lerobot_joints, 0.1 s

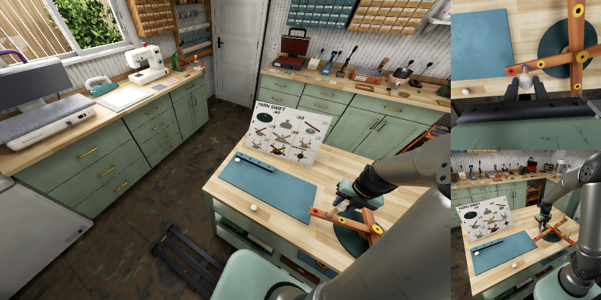R joints -11 14 -25 124 8 43 -17, 426 -75 168, 0 0 -100, -3 -100 0, 31. Torso joints 587. Base. Camera 2 190 728, 59 34 -73, 50 -87 0
{"j1.pos": -11.1, "j2.pos": 13.8, "j3.pos": -24.6, "j4.pos": 124.4, "j5.pos": 8.4, "j6.pos": 43.1, "j7.pos": -17.3, "grip.pos": 28, "t1.pos": 586.5, "forward.pos": 0.0, "left.pos": 0.0, "turn_left.pos": 0.0}

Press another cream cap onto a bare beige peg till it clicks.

{"j1.pos": -11.2, "j2.pos": 13.5, "j3.pos": -24.7, "j4.pos": 124.3, "j5.pos": 8.1, "j6.pos": 43.5, "j7.pos": -17.0, "grip.pos": 19, "t1.pos": 586.5, "forward.pos": 0.0, "left.pos": -0.2, "turn_left.pos": 0.0}
